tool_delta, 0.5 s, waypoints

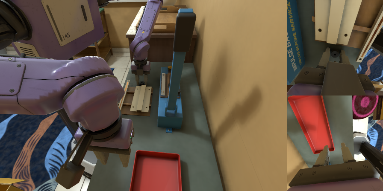R -80 339 159, 0 100 0, -99 0 13, 40. L -30 510 669, 0 100 0, -99 0 13, 35. Base. Camera 524, -3 67 74, 100 4 0

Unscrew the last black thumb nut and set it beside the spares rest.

R500500500 L503496467500500505499 B500500500
